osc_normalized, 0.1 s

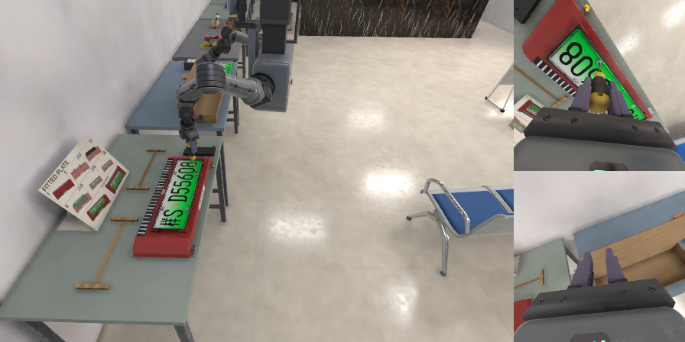R 515 -342 406, 84 -10 -53, -11 -99 0, 26. L 353 346 241, 0 0 -100, -76 66 0, 31. Base. Camera -137 1442 1100, 11 -75 -66, -99 -16 1

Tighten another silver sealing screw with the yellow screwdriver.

[0.000, 0.000, 0.000, 0.000, 0.000, 0.000, 0.45, 0.000, 0.000, 0.000, 0.000, 0.000, 0.000, 0.54, 0.000, 0.000, 0.000]
